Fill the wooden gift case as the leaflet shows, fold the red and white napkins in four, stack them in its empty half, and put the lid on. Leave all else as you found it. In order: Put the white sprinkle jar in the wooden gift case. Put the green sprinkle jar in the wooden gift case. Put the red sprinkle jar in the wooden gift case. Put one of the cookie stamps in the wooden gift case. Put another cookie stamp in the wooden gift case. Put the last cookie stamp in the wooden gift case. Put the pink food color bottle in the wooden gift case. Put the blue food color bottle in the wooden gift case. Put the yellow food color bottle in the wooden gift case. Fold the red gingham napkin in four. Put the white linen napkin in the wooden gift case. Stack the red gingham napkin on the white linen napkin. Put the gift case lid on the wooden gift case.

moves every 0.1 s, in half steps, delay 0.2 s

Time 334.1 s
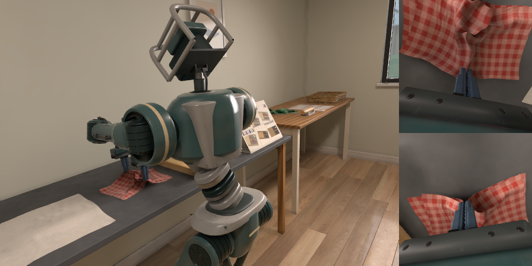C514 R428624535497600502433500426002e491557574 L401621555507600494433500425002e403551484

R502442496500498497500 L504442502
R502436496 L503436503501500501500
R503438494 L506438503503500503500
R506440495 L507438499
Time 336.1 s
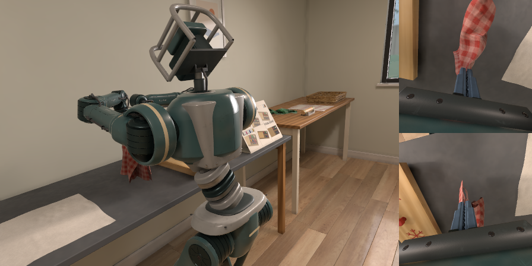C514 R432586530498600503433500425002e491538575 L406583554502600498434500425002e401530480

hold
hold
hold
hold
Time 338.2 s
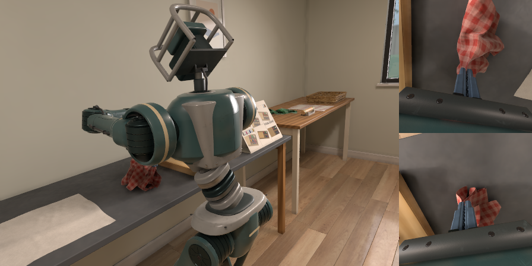C514 R442610533497600502434500425002e501551581 L416607556503600498434500425002e403542484

R529542519 L532544522
R528538521e529508511 L530542524
R529538522 L532542525
R529536522 L532542525
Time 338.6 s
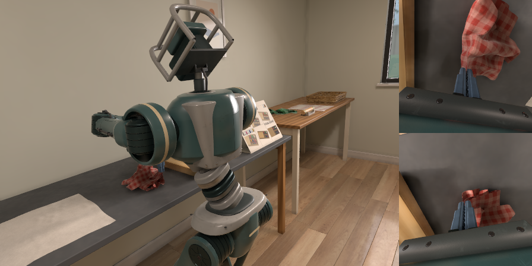C514 R449618537497600502434500425002e508555584 L423616561503600498434500425002e410548490

R529536522 L532540525
R528536521 L530540524500498500500
R524532519 L526536522
R519526515 L522528518500500500500
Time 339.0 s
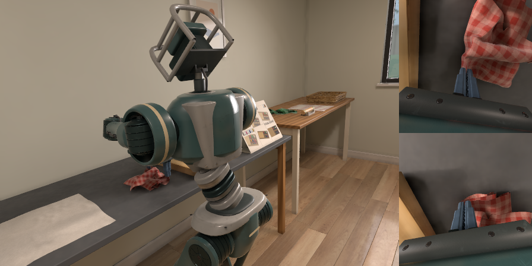C514 R455626542497600502434500425002e515557586 L430625566503600498434500425002e419554495

R514518509 L517520512
R508510503 L508512506
hold
hold
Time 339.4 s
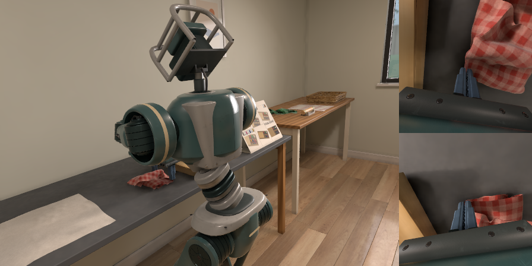C514 R458631544497600502434499425002e519559586 L434630569503600498434500425002e425558498

hold
hold
hold
hold
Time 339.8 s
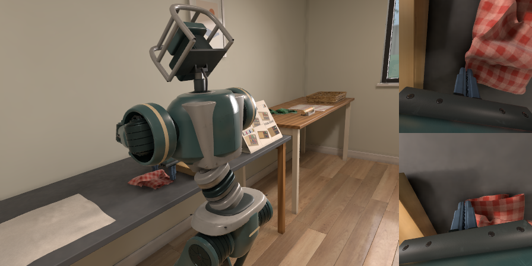C514 R458631544496600502434499425002e519559586 L434630569503600498434500425002e425558498

R504502504500500497510 L503498503500500500510
R507500507500500497518 L507496507500500500518
R510498510 L508496509
R508496509500500500528 L508496509500500500516
R508496509 L508496509
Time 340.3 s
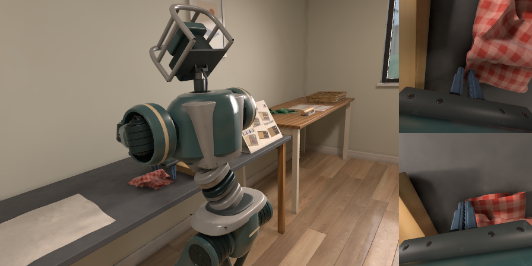C514 R459631545497600502434500425002e520558587 L435630570503600498434500425019e427558499

R507496507 L508496509
R504496504
L501498501
hold
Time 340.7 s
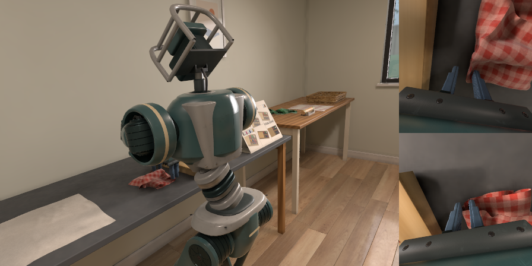C514 R461630547497600502434500425030e522558587 L436629572503600498434500425030e430558500

hold
hold
hold
R500474500500502500506 L492474500500500500506
R496450498500502500511 L480450494500500500510
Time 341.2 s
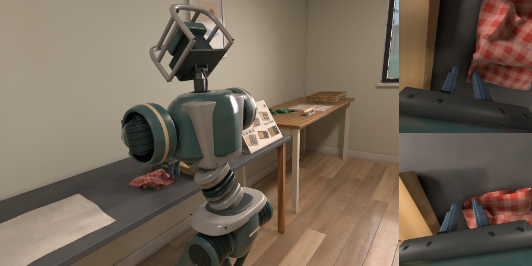C514 R461630547497600502434500425030e522558587 L436629572503600498434500425030e430558500

R487442493 L461440473
R481452488499500499500 L445448450500502500500
R476468487499502499500 L430464434501502501500
R476482487499502499500 L427480426501502501500
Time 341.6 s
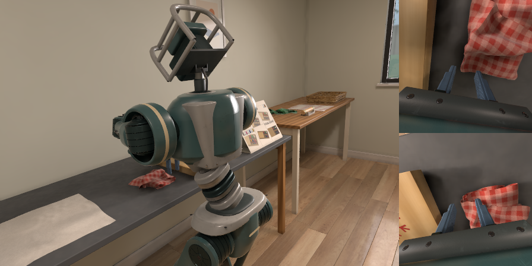C514 R459619546497600502433500425041e520553587 L429618567502600498434500425040e417550495

R475490488499502499500 L427490423
R475494488499502499503 L424492423500502500500e424478426
R474494487499502499500 L423492421500502503503e436478423
R472494485499502499500 L424492420e443482422
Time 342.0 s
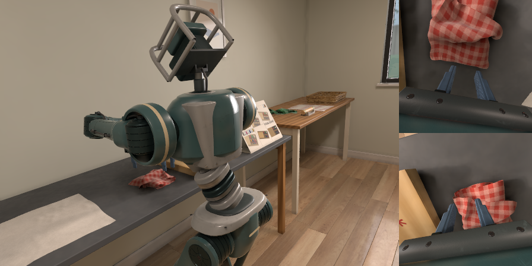C514 R453616543499600501432500426044e514552586 L413615551501600499433500426040e398545479

R474496487 L426492421500502500500e450484421
R471496486499502499500 L429492422500502500500e456488418
R462498486 L442494415
R452500484 L459498407500502500500
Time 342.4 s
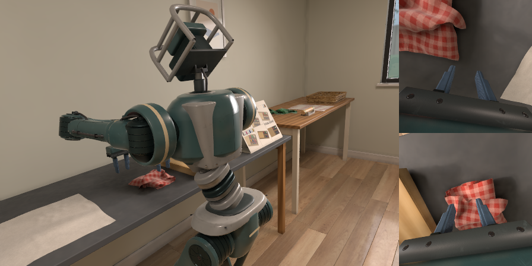C514 R448615540500600500431500427044e508552584 L397613534500600500432500427043e387541462

R441506484 L483504400
R434510485 L500508395
R430512487 L509508393
R428512488 L510508394
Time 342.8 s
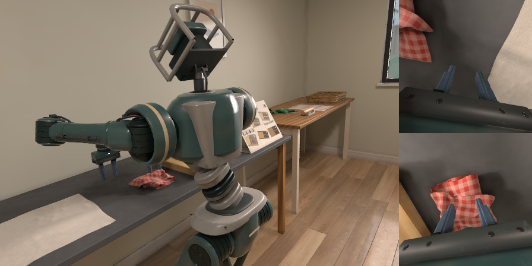C514 R436616537500600500431500428044e497553579 L392614514500600500431500428043e380540441

R431510488 L510508400499500501500
R438510490 L508510407e504498417
R451508492 L506506425
R465506495 L506504448
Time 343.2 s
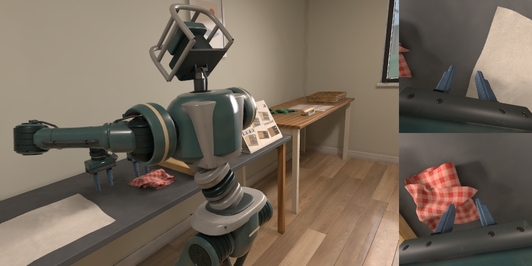C514 R421619534501600500431500428044e486555571 L394615492499600500431500428043e380540421

R480504497 L504504472
hold
L500500500
hold
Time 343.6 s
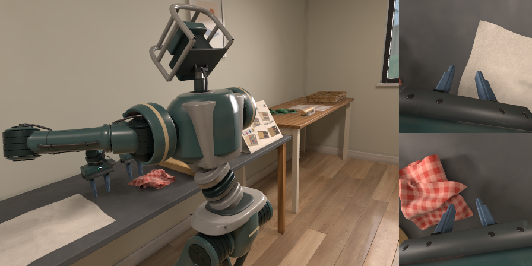C514 R416620533500600500431500428044e483555567 L395616485500600500431500428043e381541414

hold
hold
R501500499500510500500
R501500499500520500500
R503500497500528500500
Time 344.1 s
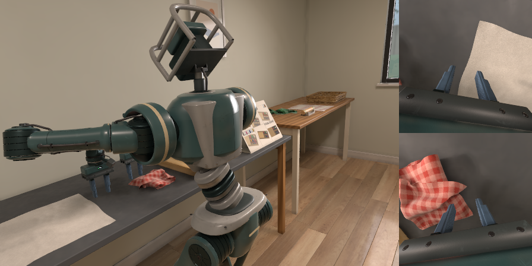C514 R417620533500600500431500428044e483555568 L395616485500600500431499428043e381540414

R504502496500532500500
R504502496500534500500
R504502496500534500500
R504500496500534500500
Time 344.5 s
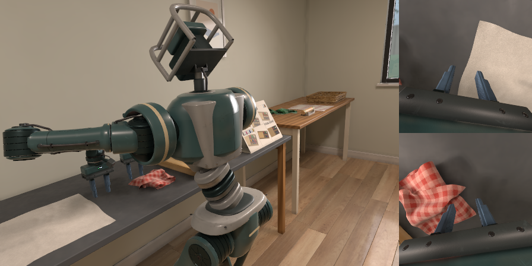C514 R417620533500600500417500444044e483556568 L395616485500600500431499428043e381540414

R504502496500536500500
R504502496500536500500
R504502496500534500500
R504500496500534500500
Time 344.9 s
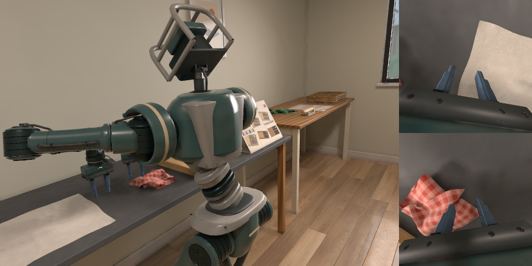C514 R418620532500600500406500467044e483557568 L395616485500600500431499428043e381540414

R504502496500534500500
R504502496500536500500
R504502496500534500500
R504502496500534500500
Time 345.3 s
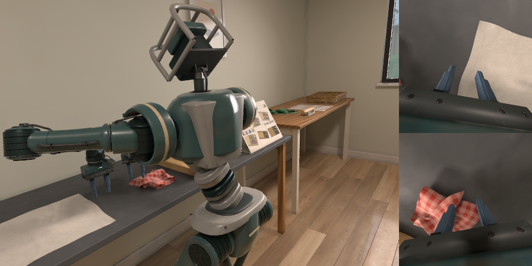C514 R419620531500600500400500492044e484557568 L395616485500600500431499428043e381540414

R506502495500536500500
R504502496500536500500
R504500496500534500500
R503502497500534500500
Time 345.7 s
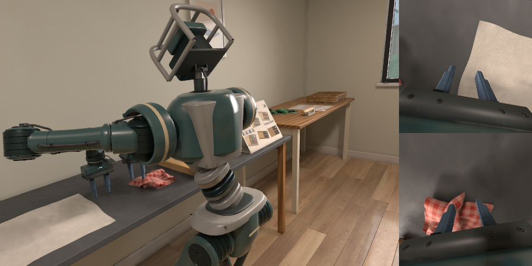C514 R420621530500600500402500518044e484558568 L395616485500600500431499428043e381540414

R503502497500534500503
R503502497500534500500
R504504496500534500500
R506512495500534500500
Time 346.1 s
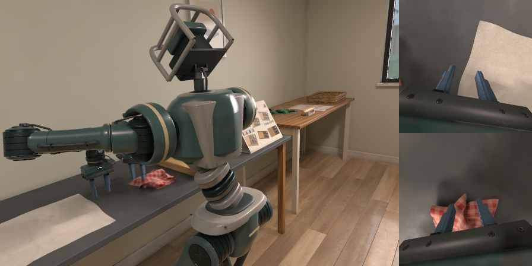C514 R421621529500600500409500542047e484559568 L395616485500600500431499428043e381540414

R506518495500534500500
R506526495500530500500
R503530497500522500500
R501532499500512500500
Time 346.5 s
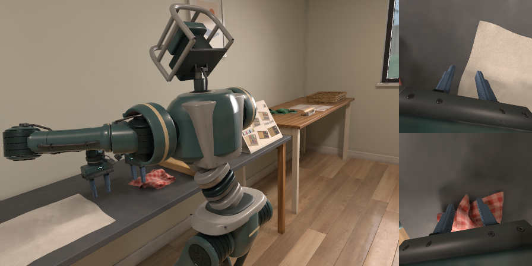C514 R422624528500600500422500563047e485561568 L395616485500600500431499428043e381540414

R501530499
R500526500
R500518500
R500510500
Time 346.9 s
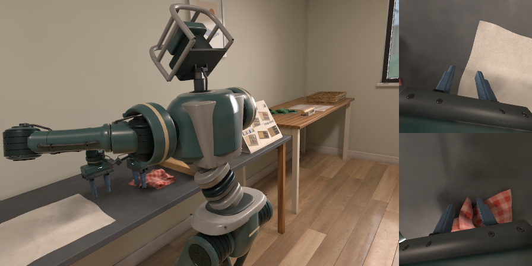C514 R422630528500600500428500569047e485565567 L395616485500600500431499428043e381540414

hold
hold
hold
R499498501500500500488
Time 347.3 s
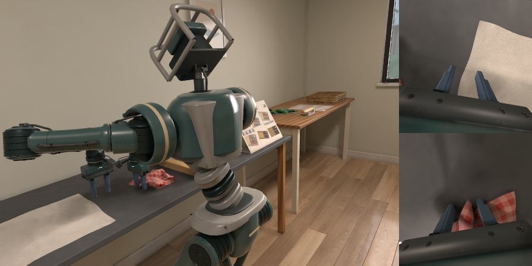C514 R422632528500600500428500569047e485565567 L395616485500600500431499428043e381540414

R499498501500500500476
R499500501
R499500501500500500474
R497500503
R497500503500500500490
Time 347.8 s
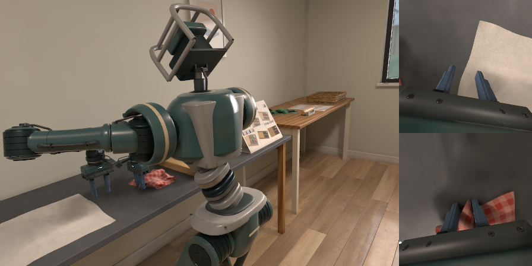C514 R422632528500600500428500569015e485565567 L395616485500600500431499428043e381540414

R497500503500500500494
hold
hold
hold
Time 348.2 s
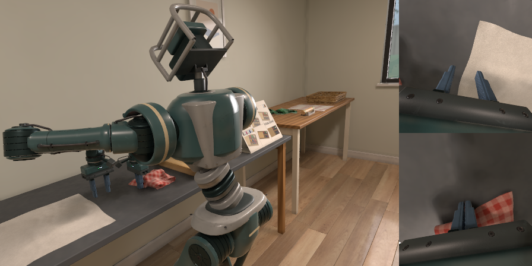C514 R421632529500600500428500569002e485565567 L395616485500600500431499428043e381540414

hold
R498486507500508500500 L506500503
R498468516500518500500 L511500509500500500503
R495452524499528501500 L518502513
R495446530500534500500 L521502516501500499500
R495446532500536500500 L524502519
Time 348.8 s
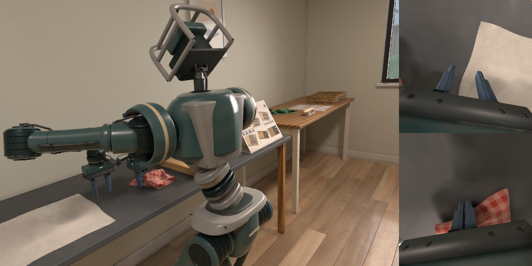C514 R421628531500600500434500575002e486563568 L396616486500600500431499428046e380541416

R493450537500536500500 L525502521
R493460539500536500500 L528502523
R492468541499538499500 L529502525
R490476545500538500500 L529504525
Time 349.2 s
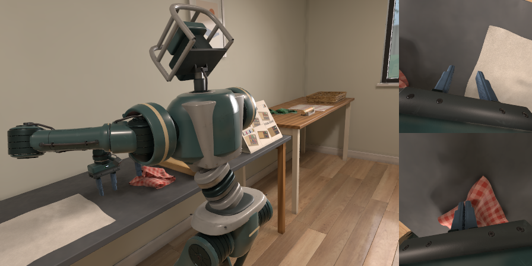C514 R420617538500600500455500589002e487558571 L402617490500600500431500428046e380541422

R490480548500536500500 L530504526e499496540
R492482549500536500500 L532504528
R492482549500536500500 L530504529
R490482551500536500500 L530504529
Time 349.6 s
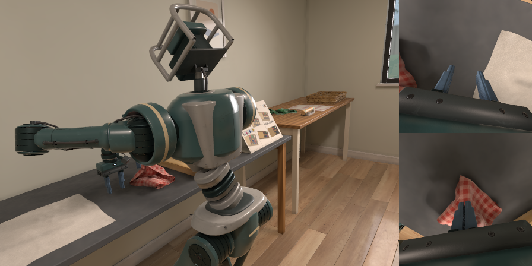C514 R418612548500600500481500598002e489555573 L408617496500600500431500428046e379541430

R492484549500536500500 L532504528
R492484546500536500500 L532504528
R490486545501536501500 L532506531
R489490538503534503500 L534506534
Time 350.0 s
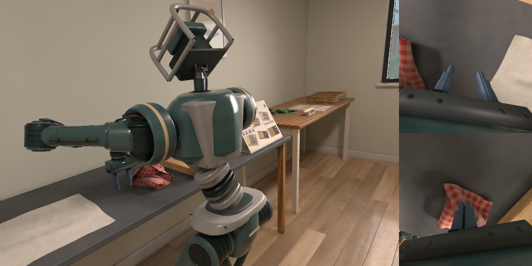C514 R416608558500600499508501600002e490553574 L415618502500600500431500428046e380542439

R489492532504534504500 L539506535
R491494525504534507500 L539506538
R492498524505534509500 L540508539e517504556
R491500522505534509500 L541510541e521504560
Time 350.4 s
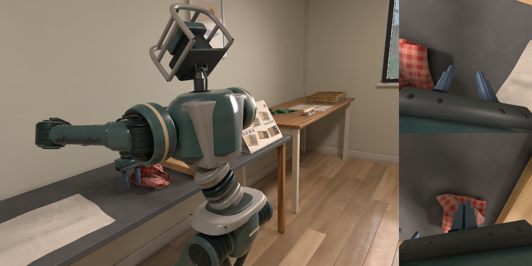C514 R414606566498600501533500594002e490552574 L422619509500600500431500428046e382543450

R491500520504534507500 L541508541
R492500518504534507500 L539508538
R494502517504530507500 L534508534
R494500514504524507500 L529506528
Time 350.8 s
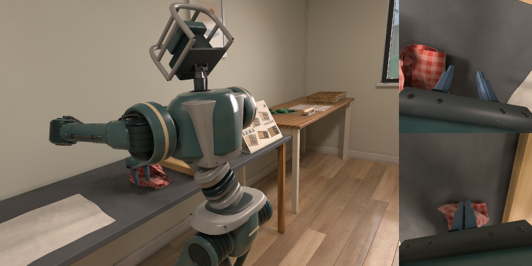C514 R412606570493600506556499583002e491552575 L431621517500600500431500428046e387545462

R495500510503516506500 L522504520
R497500506500508503500 L511502512
R500500503500504500500
hold
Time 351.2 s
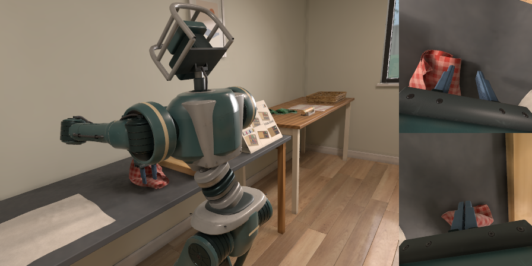C514 R411606573489599509568500573002e491552575 L436623523500600500431500428046e390546467

hold
hold
hold
L505504506500500500497
L511510514500500500495
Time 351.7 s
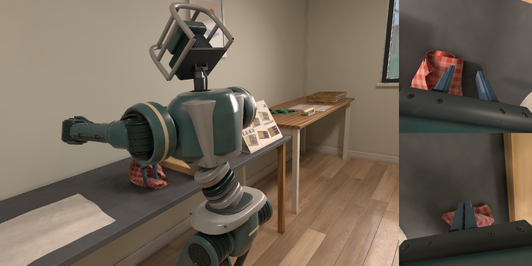C514 R411606573490599509569500572002e491552575 L437623523500600500431500428046e390546467

L516518520
L518524522
L512530516
L504532507
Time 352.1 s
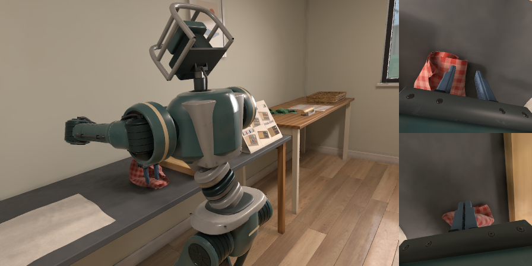C514 R411606573490599510569500573002e491552575 L439625526500600500431500428041e393549471

L500528500
L500522500
L500512500
hold
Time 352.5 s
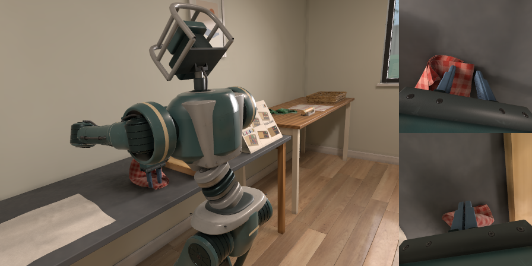C514 R411606573490599510569500573002e491552575 L440631527500600500431500428041e394552473

hold
hold
L499500499500498500489
L497500497500498500479
hold
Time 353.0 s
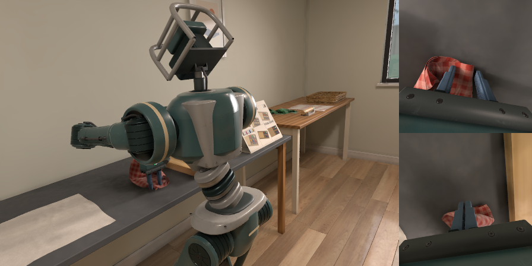C514 R411606573490599509569500573002e491552575 L440632527500600500431500427039e394552473

L497500497500500500490
L497500497500500500490
L497500497500500500490
L497500497500500500494
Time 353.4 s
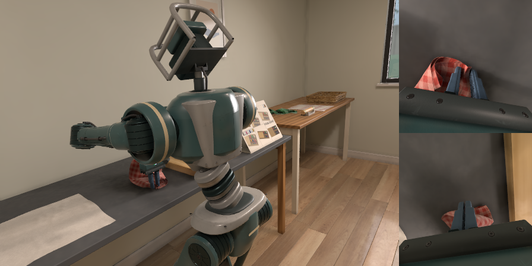C514 R411606573490599509569500573002e491552575 L440632527500600500432500427016e393552472

L499500499499500501495
hold
L500500500
hold
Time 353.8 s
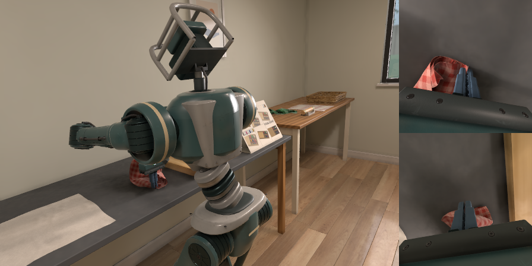C514 R411606573490599509569500573002e491552575 L439632526500600500432500427003e393552472

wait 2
L502488493
L503474486501502499500
L505462482
L505456479
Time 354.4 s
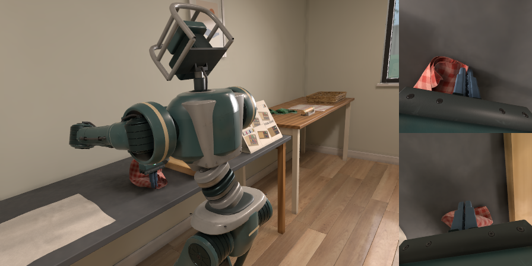C514 R411606573490599509569500573002e491552575 L439630525500600500432500427003e392551471

L505462482e492468491
Re497498500 L502474487e493478496
L499486493
L500494497
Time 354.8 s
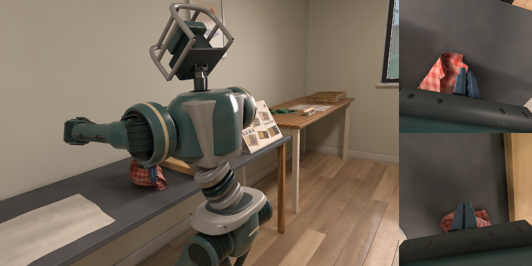C514 R411606573490599509569500573002e491553575 L440623521500600501431501428003e390546468

hold
hold
hold
R504490502499508501500 L492486494501508501500
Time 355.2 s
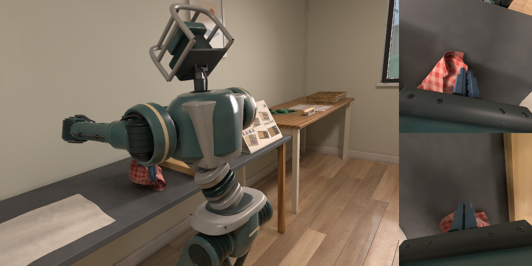C514 R411606573490599510569500573002e491552575 L440621521500600500431500428003e390545468

R510480505498518504500 L479472487501518501500
R514472506500526506500 L469458479500526503500
R517468506498532507500 L465450475500530503500
R520464509498534507500 L461444473501532504500
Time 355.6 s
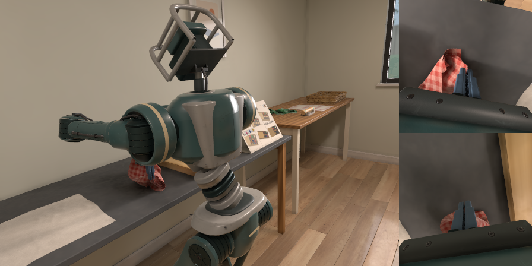C514 R413602574488599510576502564002e494551577 L437616518499600501423500436003e388542464

R520464509498536507500 L461444473501532504500
R517462509498536507500 L461444473500534503500
R515464510498534507500 L461446476500534503500
R512462510498532507500 L458446482501532504500
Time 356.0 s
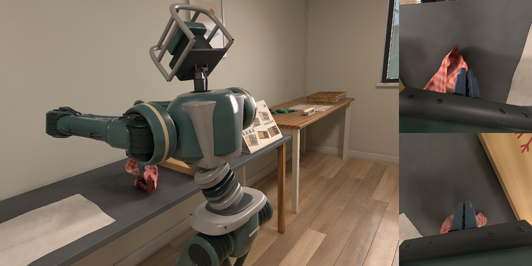C514 R417595576486598512590507543002e498548580 L428604513497600502410498456003e384535453

R512460510498532507500 L455446487501532504500
R510456510497530508500 L451446494501532507500
R508454514498530510500 L446444498501534510500
R507452516498528510500 L443442504503534511500
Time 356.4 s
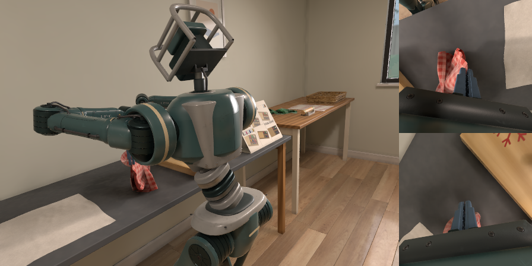C514 R419586578483598515597513520002e501545581 L419593510494600505402496478003e382530444

R504448516498528510500 L440440507503534511500e501474469
R502448514498528510500 L440442510504534510500e504476475
R501448516500530511500 L440444510501534510500
R501452516500528511500 L443444510501534510500
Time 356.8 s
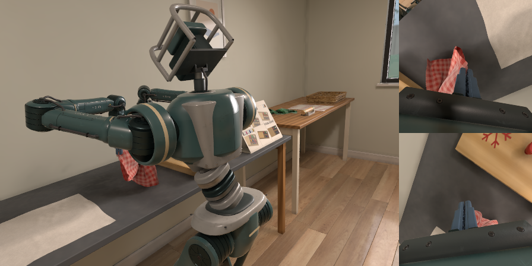C514 R420575581479596518598521500002e503541582 L407580511488599509401488503003e382525437

R500450517498528510500 L443442510503534511500
R500450517498528510500 L444444514504534510500
R498448516500528511500 L441444520503532511500
R497450517500526511500 L440446527502528514500
